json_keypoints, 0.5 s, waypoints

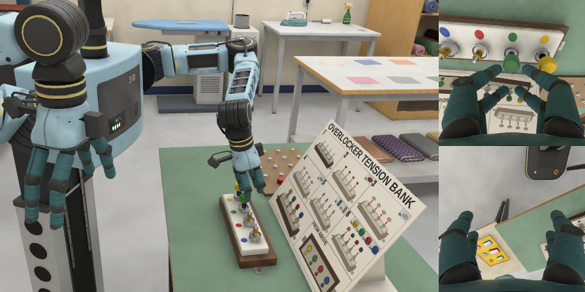R 260 -398 348, 0 0 -100, 0 100 0, 112, tips 19 -66 131, 19 66 131, -19 66 131, -19 -66 131. L 435 72 111, 23 13 -96, -51 86 0, 29, tips 20 23 130, 19 -23 131, -19 -12 128, -19 12 128. Base. Camera 578 -807 660, -23 87 -44, 96 28 5
{"right": {"points": [260.2, -398.2, 467.9, 260.0, -463.8, 347.8, 259.9, -332.1, 348.1], "thumb": [18.6, -65.8, 131.2], "index": [18.6, 65.7, 131.2], "middle": [-18.6, 65.7, 131.2], "ring": [-18.6, -65.7, 131.2]}, "left": {"points": [408.1, 55.7, 227.1, 423.0, 92.9, 111.3, 447.8, 50.5, 111.3], "thumb": [19.6, 22.6, 130.4], "index": [18.6, -22.7, 131.2], "middle": [-18.6, -12.1, 127.8], "ring": [-18.6, 12.4, 128.2]}, "base": [0.0, 0.0, 0.000]}

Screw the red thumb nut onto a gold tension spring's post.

{"right": {"points": [259.8, -397.2, 468.3, 259.6, -463.1, 348.3, 259.4, -331.4, 348.3]}, "left": {"points": [377.2, 93.5, 246.4, 366.9, 134.0, 130.6, 416.0, 109.8, 130.7], "thumb": [18.8, 25.1, 130.4], "index": [18.6, -25.3, 131.1], "middle": [-18.6, -24.8, 131.3], "ring": [-18.6, 24.7, 130.7]}, "base": [-0.2, 0.0, 0.000]}
